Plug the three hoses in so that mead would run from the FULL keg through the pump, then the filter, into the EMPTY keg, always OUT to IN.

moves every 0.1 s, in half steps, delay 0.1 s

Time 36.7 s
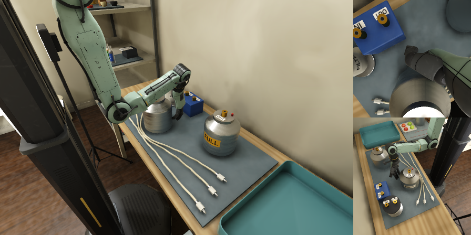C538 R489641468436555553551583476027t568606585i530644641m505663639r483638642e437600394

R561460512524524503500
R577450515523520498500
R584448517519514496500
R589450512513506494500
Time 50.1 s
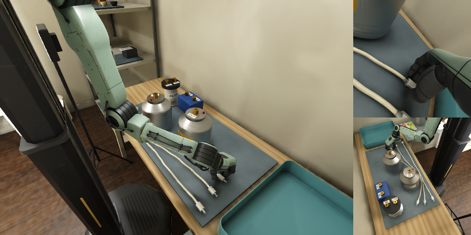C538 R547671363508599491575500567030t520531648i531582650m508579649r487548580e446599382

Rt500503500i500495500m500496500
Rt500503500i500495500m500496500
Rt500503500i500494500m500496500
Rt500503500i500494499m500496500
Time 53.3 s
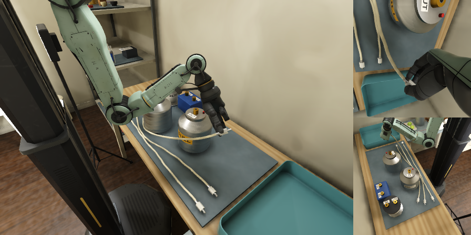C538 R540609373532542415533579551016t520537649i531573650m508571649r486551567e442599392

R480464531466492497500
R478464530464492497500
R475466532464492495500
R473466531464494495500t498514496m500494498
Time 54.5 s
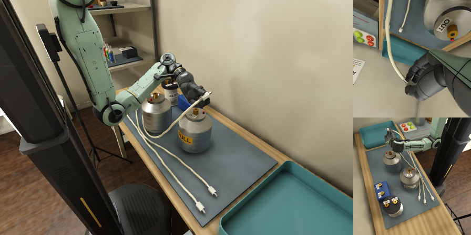C538 R523586394545469416541591488016t519537649i531573650m508572650r486551567e432600390

hold
Rt499513496m500492497
hold
hold
hold
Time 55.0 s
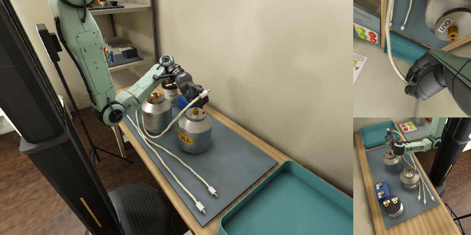C538 R523586395544467416542590487016t519537648i531573650m508572650r486551567e432600390

hold
B501500502
B502500509
B502500519
B503500528
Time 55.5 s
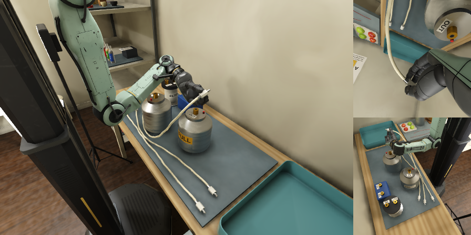C538 R523586397545467417542590487016t519537648i531573650m508572650r486551567e432600391

R498498502 B504500537
B505500544
R500500502 B505500551
B506500557
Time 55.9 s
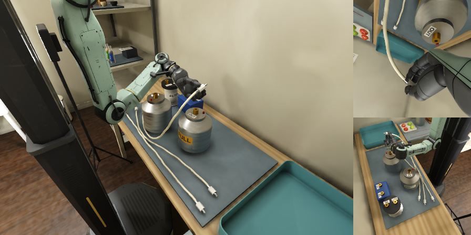C538 R521586411555467423543590493016t519537648i531573650m508572650r486551567e432600394

B506500560
B507500563
B507500564
B507500564
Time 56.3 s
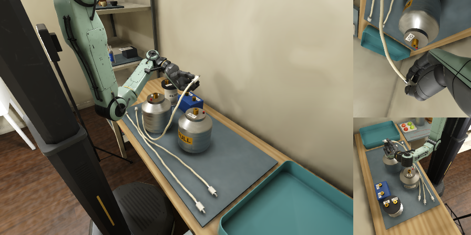C538 R516586432568467435544590501016t519537648i531573650m508572650r486551567e431600399

B507500562
B506500558
B506500553
B505500548
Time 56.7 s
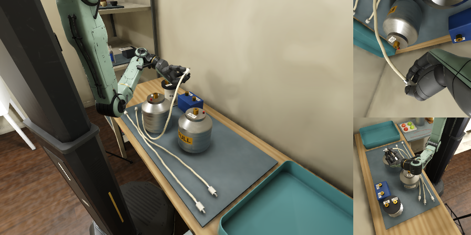C538 R507586452579467448543590509016t519537648i531573650m508572650r486551567e430600404

B504500541
B504500532
B503500523
B502500513
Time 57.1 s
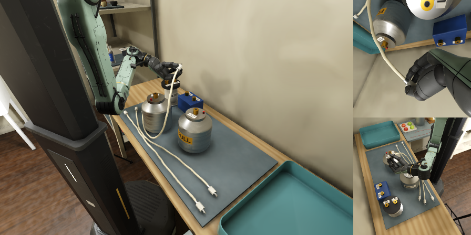C538 R499586463585467458542590514016t519537648i531573650m508572650r486551567e428600406

R502500498
hold
hold
Rt500513496i499495498m499492496
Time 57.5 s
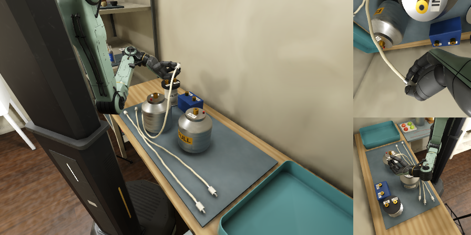C538 R498586464585467459541590514016t519537648i531573650m508572650r486551567e428600406

hold
hold
hold
hold
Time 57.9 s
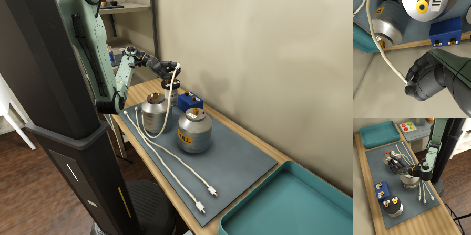C538 R498586464585467459541590514016t519537648i531573649m508571650r486551567e428600406

R513512509489500502500
R525522517479498504500
R527528520472496507500
R521530518467496510500
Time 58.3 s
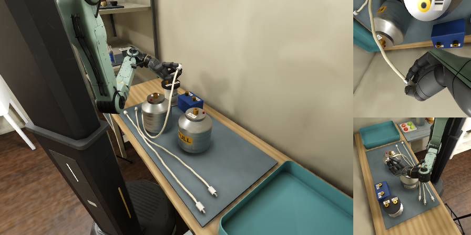C538 R502589467586465463540592505016t519537648i531573649m508571650r486551567e429600409

R515528517465496509500
R513526515465496509500
R513528515465496509500
R513528515465496509500
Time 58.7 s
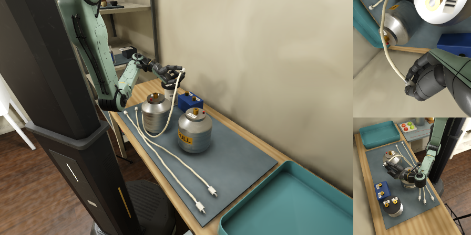C538 R505595471589463474534593484016t519537648i531573649m508571650r486551567e430600412

R513526515465496509500
R513526515468496508500
R513528515468496508500
R513528515465496509500
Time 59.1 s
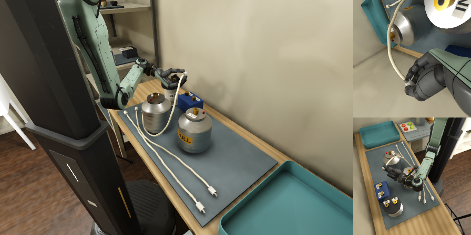C538 R509602475592464488529587459016t519537648i531573649m508571650r486551567e431600416

R513528515465496509500
R511530514465496509500
R509534514465496509500
R509536514465496509500
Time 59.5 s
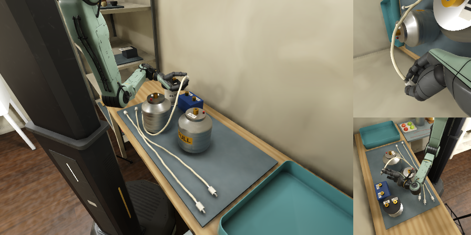C538 R512609479595468499524574438016t519537648i531573649m508571650r486551567e432599419

R512536513465496509500
R512536513466494508500
R512534513466494508500
R512532511467496510500
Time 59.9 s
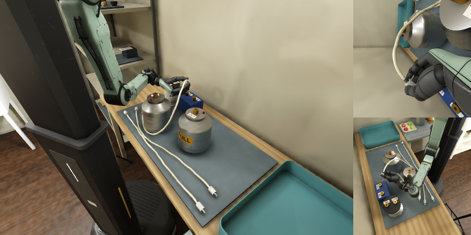C538 R514616482596475509523559423016t519537648i531573649m508571650r486551567e432599422

R512530511467496510500
R514526513465496509500
R516522513465496509500
R518518512465496509500
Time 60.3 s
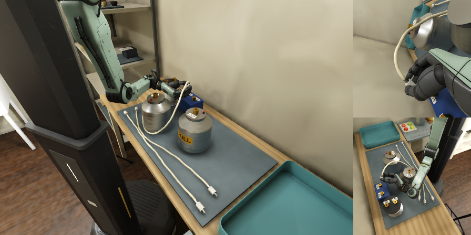C538 R518624485597486518522536409016t519537648i531573649m508571650r486551567e434598427

R518516510465498511500
R520516512467498512500
R520518512467496510500
R520520510470496508500
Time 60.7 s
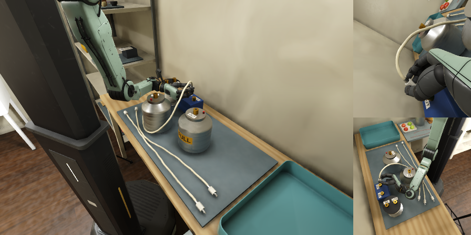C538 R522628488598499522522514403016t519537648i531573649m508571650r486551567e436597430

R517526507476498507500t498514496
R511530506482500507500
R504520503
hold
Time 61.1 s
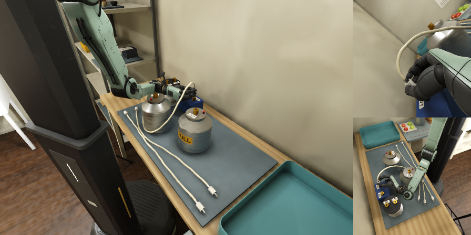C538 R525634489597508523523498403016t519537648i531573649m508572650r486551567e438595434

R500500500
hold
hold
R500500500490498500500t500518494i499494498m500490495
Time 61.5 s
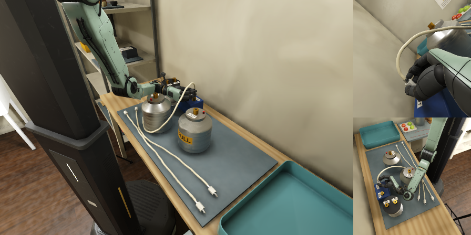C538 R525634489597508523523499403016t519537648i531573649m508572650r486551567e438595434

R500502500482498498500t502530488i498487496m499484492r501500501
R500504500484498499500t503539483i498483494m499480490
R502508502488500500500
R502510502492500500500t502536485r500500499
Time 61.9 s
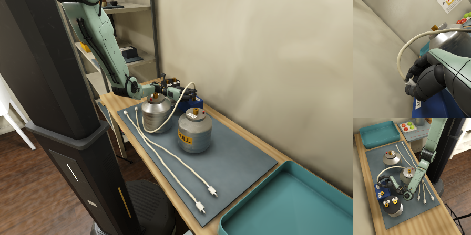C538 R525635490597510523524488404013t519539648i532572649m508572649r487551568e439595436

R500508502t501528489i497488496m499483492r499501498
R500508500t501526490i497489496
R500510498
R502510500498500502500t501531488i497486495m499482491r500500501
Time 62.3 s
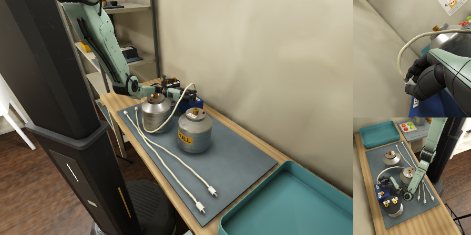C538 R525637490597511523524486404014t520539648i532572650m508571650r486552567e439594437

R502510500t501534485i497484494m499481490
R502510500498500502500t501538483i496482493m499479489
R502510502496500501500
R500510500496500501500
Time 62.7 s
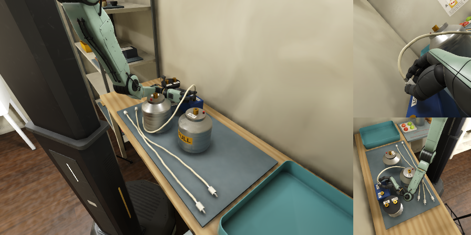C538 R525638490597511522524484404013t520539648i532572650m507571649r486552568e439594438

R500512500496500501500t501537483
R502514502494500501500
R502516502491500502500
R502518502491500502500
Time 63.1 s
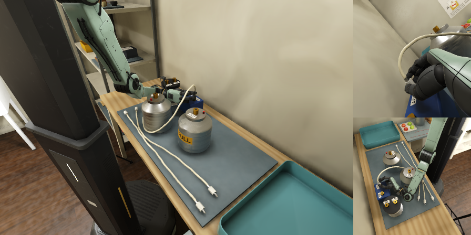C538 R525639490597511522524481405013t521540648i532573650m507571650r486552568e440593441

R502520502491498502500
R501518504489498502500
R504520503489500502500t503537483i496479492m500480490
R504524503493500503500
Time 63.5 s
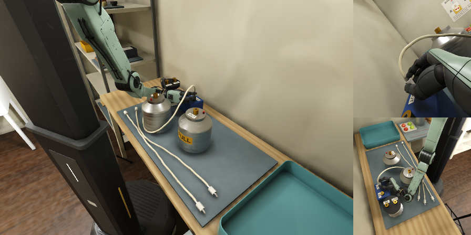C538 R525640490597512521524474406013t522541647i532574650m507572650r486552568e441591444

R503526505495500503500
R503524505495498505500
R504522503497498505500
R504514501505498505500
